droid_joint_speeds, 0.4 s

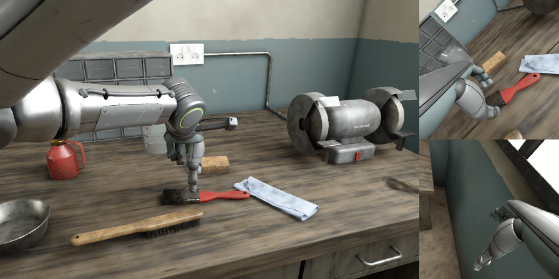R joints 14 53 121 45 -88 28, 568 -451 273, 0 0 -100, 100 0 0, 114, tips 18 -13 147, 25 124 148, 5 125 149, -15 125 145, -33 123 122. L joints -27 56 116 21 -54 55, 364 605 67, 0 0 -100, -87 -49 0, 63, tips 17 -15 148, 29 -96 149, 7 -96 149, -12 -48 79, -25 -46 71. Torso joints 883. Camera -170 280 435, 81 43 -40, 47 -88 1

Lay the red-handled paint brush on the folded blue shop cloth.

[0.00, 0.00, 0.00, 0.00, 0.00, 0.00, 0.00, 0.000, 0.000, 0.000, 0.000, 0.000, 0.000, 0.000, 0.000, 0.000, 0.000, 0.000, 0.000, 0.000, 0.000, 0.000, 0.00, 0.00, -0.01, 0.00, -0.01, 0.04, 0.40, 0.000, 0.000, 0.000, 0.000, 0.000, 0.000, 0.000, 0.000, 0.000, 0.000, 0.000, 0.000, 0.000, 0.000, 0.000, 0.000]
